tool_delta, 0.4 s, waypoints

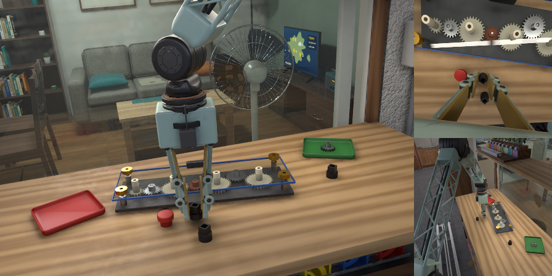R -60 457 754, 0 100 0, 100 0 7, 28. Base. Camera 495, -3 36 93, 100 7 0

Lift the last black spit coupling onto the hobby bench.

R500500510500500500520 B500500500
